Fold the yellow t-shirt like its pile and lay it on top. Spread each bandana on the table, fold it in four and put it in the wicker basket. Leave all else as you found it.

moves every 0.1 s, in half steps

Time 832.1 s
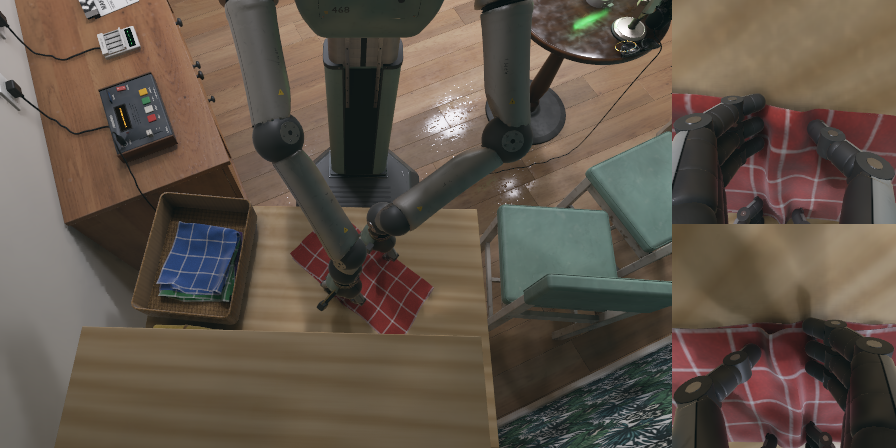C568 R503814327499600501421498561040t500470645i523525647m500527646r477527647e472692373 L525812355499600501580501439039t500531645i523475647m500474646r477475647e587706379

Rt500505500i500495500m500495500r500495500 Lt500495500i500505500m500505500r500505500
Rt500505500i500495500m500495500r500495500 Lt500495500i500505500m500505500r500505500
Rt500505500i500495500m500495500r500495500 Lt500495500i500505500m500505500r500505500
Rt500505500i500495500m500495500r500495500 Lt500495500i500505500m500505500r500505500
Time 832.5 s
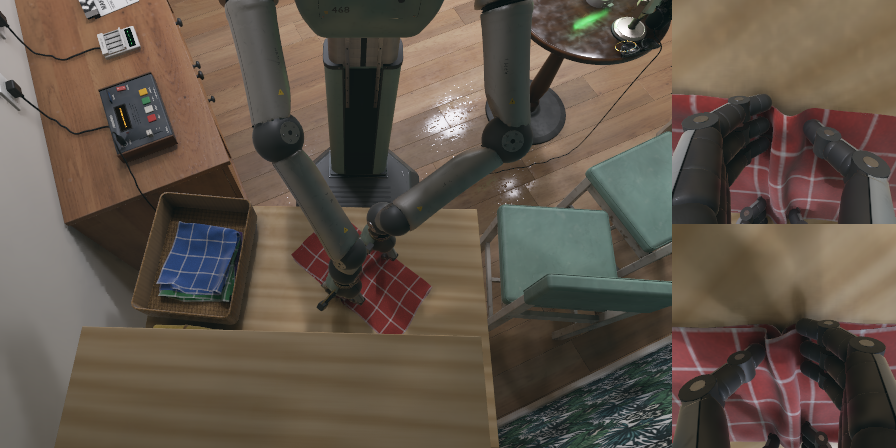C568 R503814327499600501421498561030t500474645i523519647m500522646r477522647e472692373 L525812355499600501580501439030t500527645i523481647m500479647r477480647e587706379

Rt500505500i500495500m500495500r500495500 Lt500495500i500505500m500505500r500505500
Rt500505500i500495500m500495500r500495500 Lt500495500i500505500m500505500r500505500
Rt500505500i500495500m500495500r500495500 Lt500495500i500505500m500505500r500505500
Rt500505500i500495500m500495500r500495500 Lt500495500i500506500m500505500r500505500
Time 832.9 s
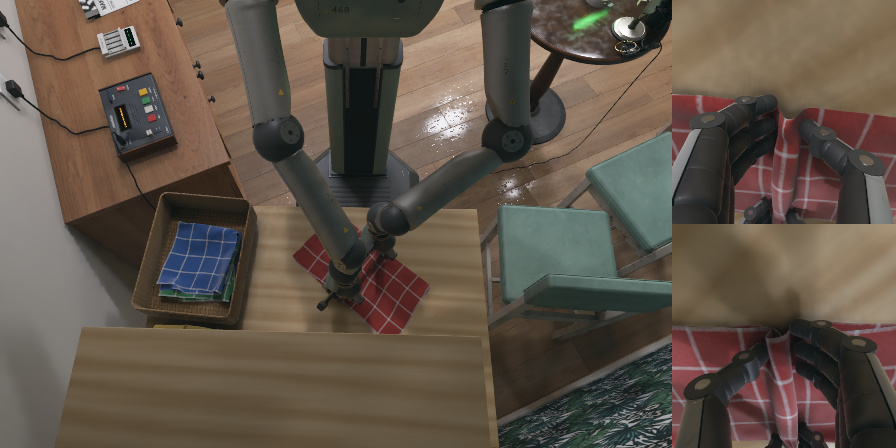C568 R503814327498600501421498561022t500478645i523514647m500517646r477518647e472692373 L525812355499600501580501439021t500523645i523485647m500484647r477485647e587706379

Rt500505500i500495500m500495500r500495500 Lt500495500i500506500m500505500r500505500
Rt500505500i500494500m500495500r500495500 Lt500495500i500506500m500505500r500505500
Rt500505500i500494500m500495500r500495500 Lt500495500i500506500m500505500r500505500
Rt500505500i500494500m500495500r500495500 Lt500495500i500506500m500505500r500505500
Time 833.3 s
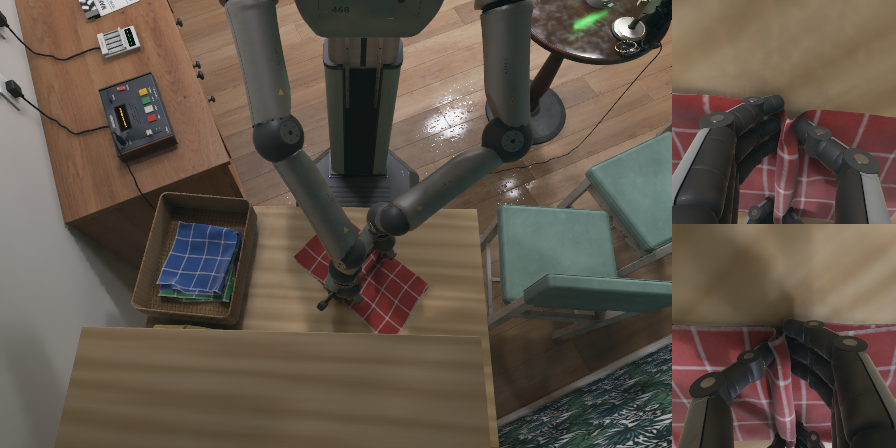C568 R503814327498600501421498561011t500483645i523508647m500512647r477512647e472692373 L525812355498600501580502439011t500518645i523492647m500489647r477491647e587706379

Rt500505500i500494500m500495500r500495500 Lt500495500i500506500m500506500r500506500
Rt500505500i500494500m500495500r500495500 Lt500495500i500507500m500506500r500506500
Rt500501500m500494500r500494500 Lt500494499i500505499m500507499r500506499
Rt500500499i500496499m500499499r500494499 Lt500499499i500504499m500507499r500505499
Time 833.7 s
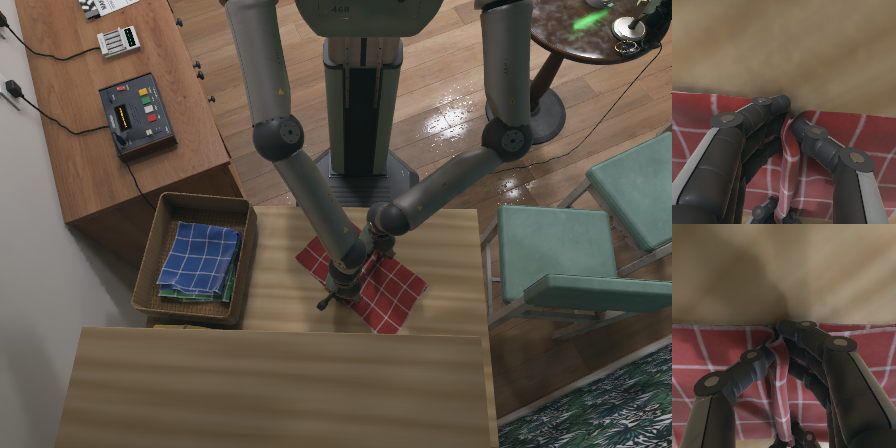C568 R503814327498600501421498561008t500484646i523503648m500510647r477508647e472692373 L525812355498600501580502439006t500516646i523497648m500492648r477495647e587706379

Rt500500499r500493499 Lt500497499i500503499m500503499r500502499
Rt500503499m500497499r500498499 Lt500493497i500504498m500505498r500504498
Rt500506498i500497498m500495499r500497499 Lt500488496i500506498m500506497r500505498
Rt500510497i500495498m500493499r500496498 Lt500487495i500505497m500507496r500506497
